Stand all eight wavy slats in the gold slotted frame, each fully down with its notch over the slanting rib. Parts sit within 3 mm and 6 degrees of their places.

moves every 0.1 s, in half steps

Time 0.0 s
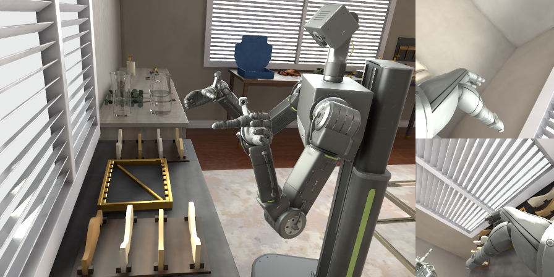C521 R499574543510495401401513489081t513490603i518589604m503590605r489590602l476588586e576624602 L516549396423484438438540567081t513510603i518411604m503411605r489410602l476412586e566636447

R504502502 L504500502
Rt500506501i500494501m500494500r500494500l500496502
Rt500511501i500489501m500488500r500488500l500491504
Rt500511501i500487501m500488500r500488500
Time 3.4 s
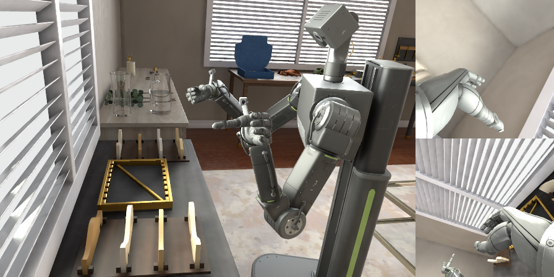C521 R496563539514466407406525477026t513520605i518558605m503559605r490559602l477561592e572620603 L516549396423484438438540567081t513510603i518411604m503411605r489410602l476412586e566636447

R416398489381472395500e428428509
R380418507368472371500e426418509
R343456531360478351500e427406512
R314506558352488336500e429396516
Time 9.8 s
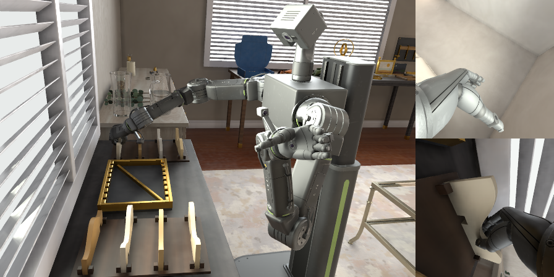C521 R414634569488577563402500481009t513527605i518548605m503548605r489548602l477546592e505576595 L537548375446483417420541544081t513510603i518411604m503410605r489410602l476412586e572636437

Rt502519494i499493497m500497499
hold
R523502460m500496499r501496499
R522500457
Rr501496498
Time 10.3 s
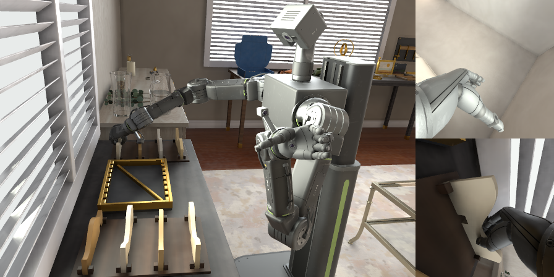C521 R414634569488577563402500481007t513528605i517548605m503549605r489548603l477545592e505576595 L537548376446483417420541544081t513510603i518411604m503410605r489410602l476412586e572636437

hold
R522502462
hold
hold
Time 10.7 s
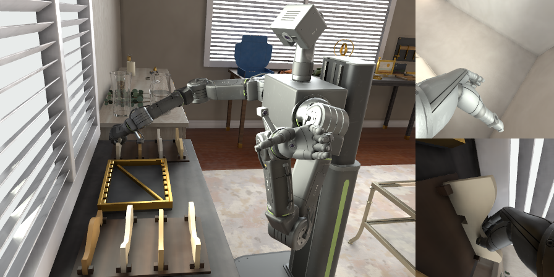C521 R414634569488577563402500481007t513528605i517548605m503549605r490548602l477545592e505576595 L537548375446483417420541544081t513510603i518411604m503410605r489410602l476412586e572636437

R521488463
R521470463
R521442468498480499500
R523422469499470497500
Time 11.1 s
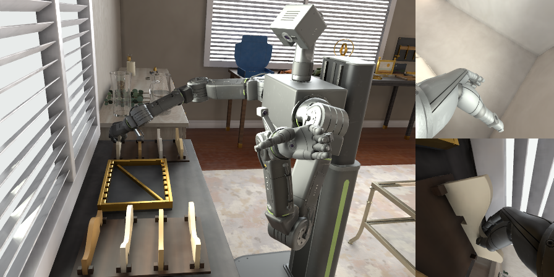C521 R414630569487577563402500480007t513528605i517548605m503549605r490548602l477545592e505575596 L537548375447483417420541544081t513510603i518411604m503410605r489410602l476412586e572636437

R524408465499458497500t501517494r500498499
R528400458498450495500i500490497
R535406439498446495500e495466493
R542416421498444495500t499515495m501496498
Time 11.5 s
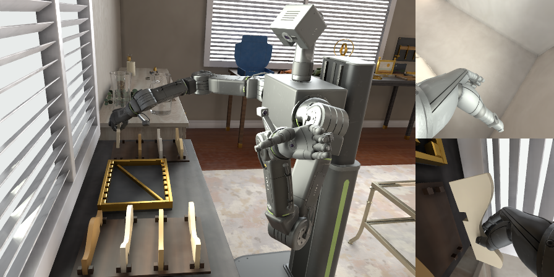C521 R415615567476577559408501461007t514530605i517550606m503548605r490547602l477545592e509568603 L537548376447483417420541543081t513510603i518411604m503410605r489410602l476412586e572636437

R549436404498444495500
R553456395500444496500
R556474389498444495500
R557486388500446496500
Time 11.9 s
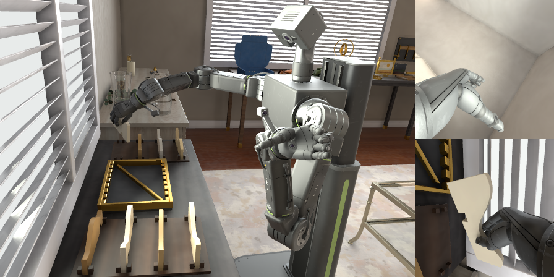C521 R421606553462578550422503437007t514529605i517549606m504548605r490547602l477545592e510564605 L537548375447483417420541544081t513510603i518411604m503410605r489410602l476412586e571636436

R557496388498446495500t498516494r500499500
R557500388498448495500e467506441
R556502389498448495500e466504438
R555502391500448496500
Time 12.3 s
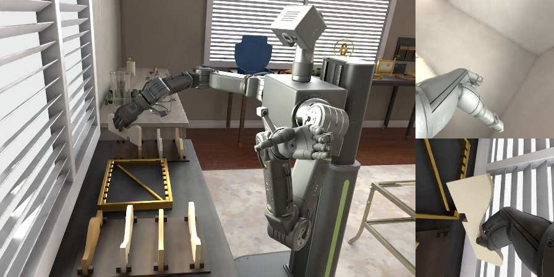C521 R427605536452579538442504418007t513529605i517549606m504549605r489548602l477545592e509563603 L537548375447483417420541544081t513510603i518411604m503410605r489410602l476412586e571636437

R554502393501448494500
R554502393501448494500
R553502395499448493500
R554502393498448495500
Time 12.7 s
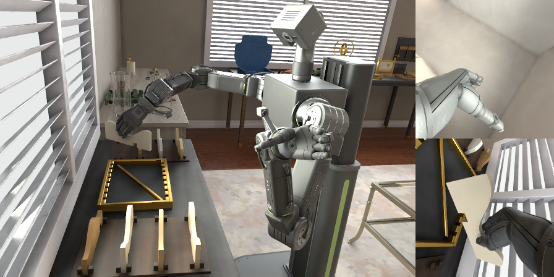C521 R434605519445580524467506406007t513529605i517549606m504549605r489548602l477545592e506563598 L537548375447484417420541544081t513510603i518411604m503410605r489410602l476412586e572636437

R553502395498448495500
R553502395498448495500
R552502397500448496500
R553502395500448496500
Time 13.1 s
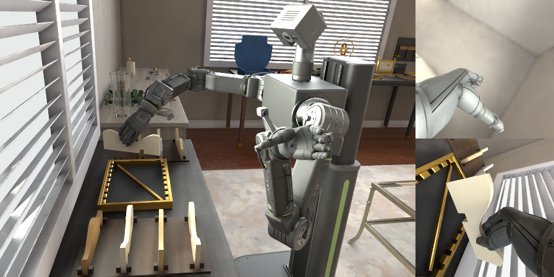C521 R440606504443582510491505401007t513529605i517549606m504549605r489548602l477545592e503563591 L537548375447484417420541544081t513510603i518411604m503410605r489410602l476412586e572636437

R552504398499450497500e472522405
R551508405499454497500
R544520422499464497500
R538532443499474497500t498515494i500490496
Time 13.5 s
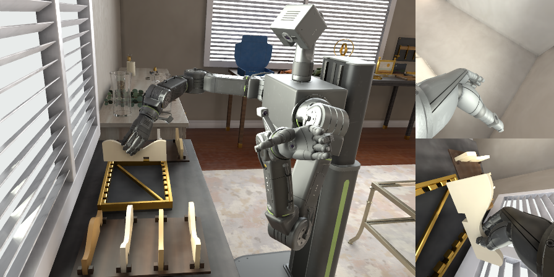C521 R446607486444583494519505402007t513529605i517549606m504549605r489548602l477545592e500564582 L537549375447484417420541544081t513510603i518411604m503410605r489410602l476412586e572636437

R528536467
R522534484
R516522495
R514512498
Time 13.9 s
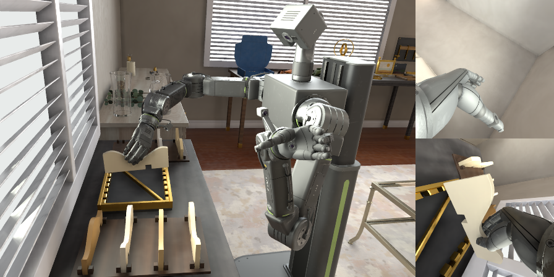C521 R448612482446583490525504403007t513529605i518548605m504549605r489548602l477545592e500568579 L537548375446484417420541544081t513510603i518411604m503410605r489410602l476412586e572636437

hold
hold
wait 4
R515498501
hold
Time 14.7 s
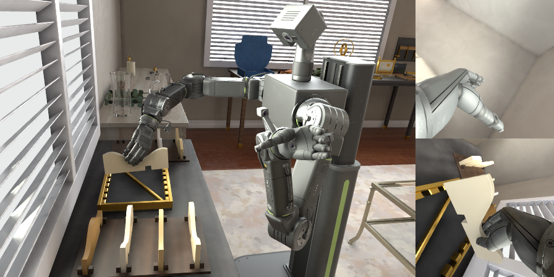C521 R448613482446583490525504403007t513529605i518548605m504549605r489548602l477545592e500568579 L537548375446484417420541544081t513510603i518411604m503410605r489410602l476412586e572636437

hold
hold
hold
R513514500497500501500
R512530504496502500500
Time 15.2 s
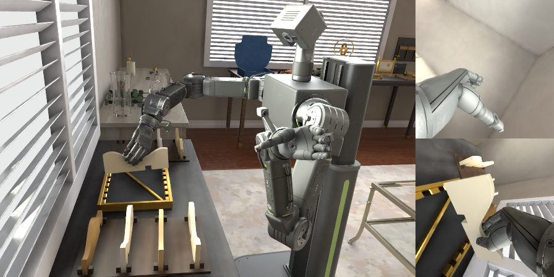C521 R448613482446583490524504403007t513529605i518548605m504549605r489548602l477545592e500568579 L537548375446484417420541544081t513510603i518411604m503410605r489410602l476412586e572636437

R512546506496504500500
R511552505496504500500
R512552504
R513550502498502499500
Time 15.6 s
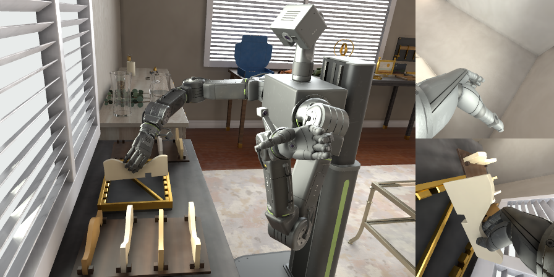C521 R447621483445583488523501403007t513529605i518548605m504549605r489548602l477545592e500573580 L537548375446484417420541544081t513510603i518411604m503410605r489410602l476412586e572636437

R513546502
R513540500
R510530498
R507522499
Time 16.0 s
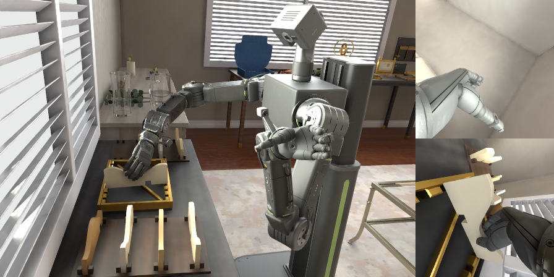C521 R447627483445583488523501403007t513529605i518548605m504549605r489548602l477545592e501577579 L537548375446484417420541544081t513510603i518411604m503410605r489410602l476412586e572636437

R505520498
R509522500
R514526503498504504500
R519528503498504508500t500515495r501497499
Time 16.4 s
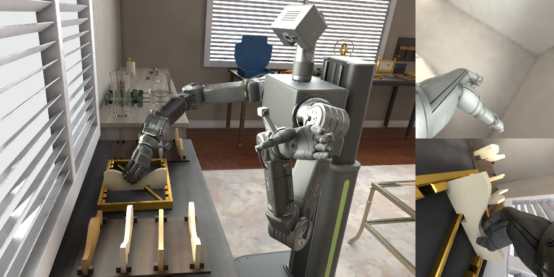C521 R446630483445582488523501403007t513529604i518549605m504549605r489548602l477545592e501579579 L538548375447483417420541544081t513510603i518411604m503410605r489410602l476412586e572636437

R520522501
R517514502498502504500
hold
hold
